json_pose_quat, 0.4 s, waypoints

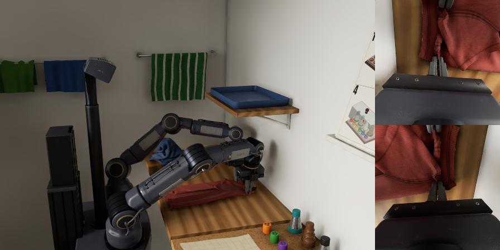R 624 -66 18, 1 18 -98, 100 6 2, 2. L 620 57 18, 1 -17 -98, -100 -7 1, 3. Base. Camera 36 -1399 729, 22 94 -27, 97 -23 -1
{"right": {"position": [0.624, -0.066, 0.018], "rotation": [0.057, -0.681, -0.726, -0.067], "gripper": 0.002}, "left": {"position": [0.620, 0.057, 0.018], "rotation": [0.062, 0.728, -0.679, 0.062], "gripper": 0.003}, "base": [0.000, 0.000, 0.000]}

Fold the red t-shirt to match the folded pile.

{"right": {"position": [0.614, -0.066, 0.051], "rotation": [0.040, -0.683, -0.725, -0.087], "gripper": 0.004}, "left": {"position": [0.611, 0.056, 0.050], "rotation": [0.047, 0.728, -0.679, 0.083], "gripper": 0.000}}
